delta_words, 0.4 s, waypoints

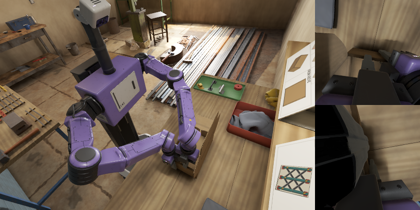R -6 789 325, 15 98 -16, -54 -5 -84, 15. L 46 725 297, -7 99 -13, -85 1 53, 0. Base. Camera 815, -9 71 70, 99 13 0

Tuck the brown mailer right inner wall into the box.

R down 12 near 2 tipnear 1 tipleft 1 close 5 L down 17 tipaway 1 B500500500
